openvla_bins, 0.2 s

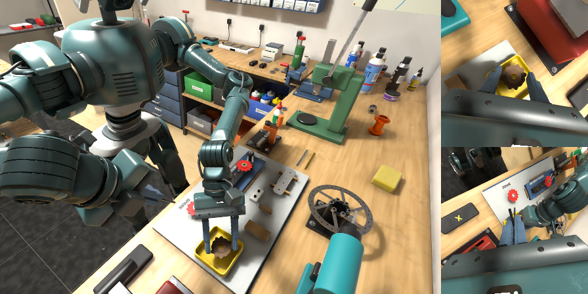R -127 95 425, 31 34 89, 65 -76 7, 3. L 2 224 510, 6 100 5, -99 6 -13, 51. Base. Camera 557, 3 -77 -64

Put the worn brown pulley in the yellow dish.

128 128 128 128 128 128 1 126 130 134 128 127 127 107 128 128 128
